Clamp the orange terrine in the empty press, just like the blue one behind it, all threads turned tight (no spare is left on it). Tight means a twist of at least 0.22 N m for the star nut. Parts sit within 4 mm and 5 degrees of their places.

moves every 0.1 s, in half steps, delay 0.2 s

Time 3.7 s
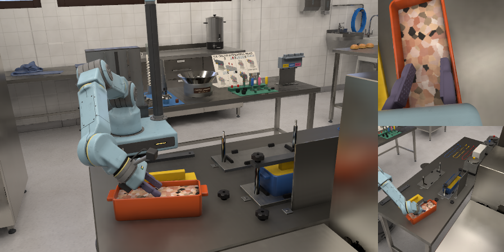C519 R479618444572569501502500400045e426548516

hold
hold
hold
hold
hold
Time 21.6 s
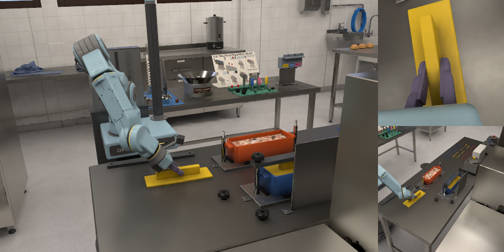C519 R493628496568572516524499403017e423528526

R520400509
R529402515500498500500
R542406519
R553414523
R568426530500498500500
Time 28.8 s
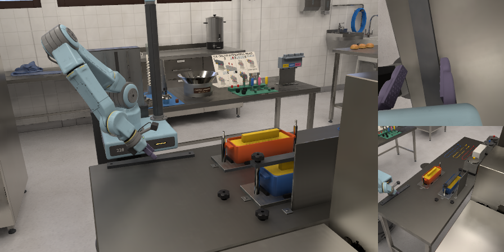C519 R467629530564576515523499403055e394521538

R498506506500500500460
R499500504500500500460
R499500502502500501465
R502500501
hold
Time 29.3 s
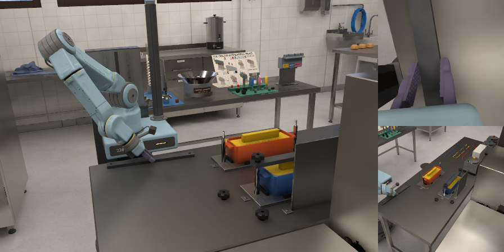C519 R465633531563576515523499403032e391525537

hold
hold
R511482500
R525462501
R553450500
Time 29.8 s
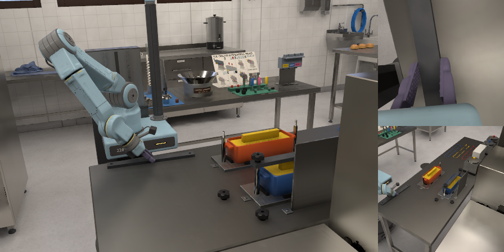C519 R466632531563576515523500403031e392525536

R577446500
R592446499500498500500e571464510
R596448500e573470509
R598452499501496498500e579472511
R598454499
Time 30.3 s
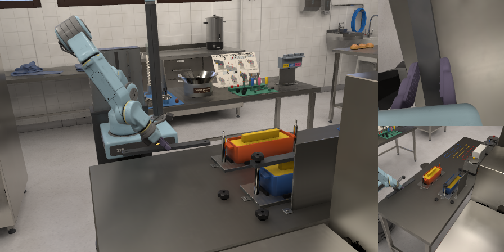C519 R484619531563576515524500403031e405515540

R596456498500498500500
R596456498500498500500
R600458500500496500500
R598460499
R598464499499498497500
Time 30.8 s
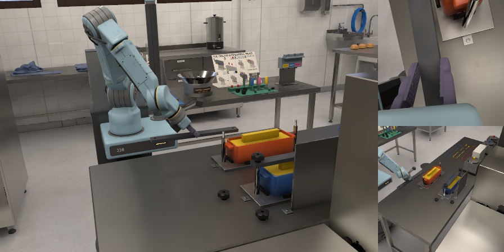C519 R511607530562576517526500404031e428508545

R601464498499496497500
R603466498
R604470499500498500500
R603474498500498500500
R605478497
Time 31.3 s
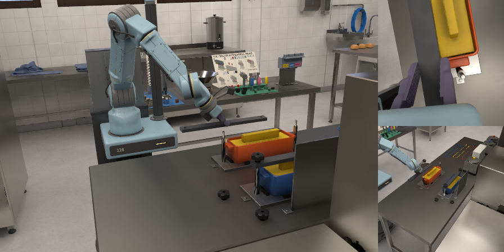C519 R538598530562576519529499404031e449507550

R603486498501498498500
R598498499
R571512498
R542520500500500500500
R516514497
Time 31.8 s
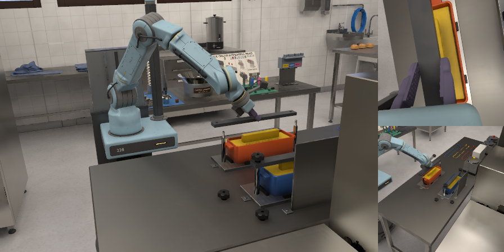C519 R565595529562576520531500405031e470514552

R503506497
hold
hold
hold
R497502501500498500500e494504492
R497506501
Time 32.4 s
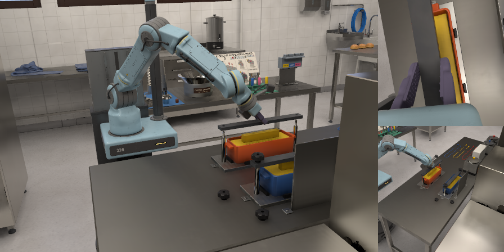C519 R569598529562576520531500405031e475518551

R498510499
R498510499
R498510499
R500510500
R499510502
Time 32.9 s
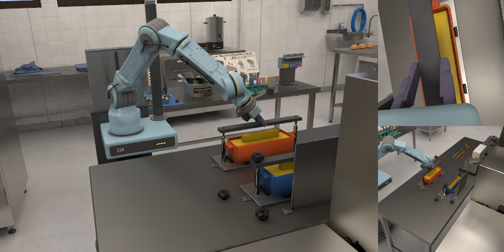C519 R569600529562576520532500405031e474519550

R500508500
R498508499
R500510500
R499510502
R499510502
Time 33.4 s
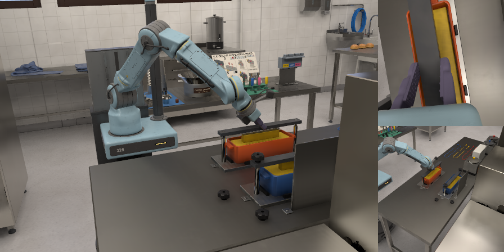C519 R569603529562576520532500405031e475521549

R498510499
R500508500
R500504500
hold
hold
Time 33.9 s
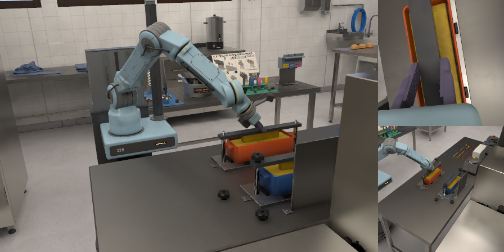C519 R569606529562576520532500405031e475522547

R501502498500500500517
R501502496
R501502496
R501500498
hold
hold
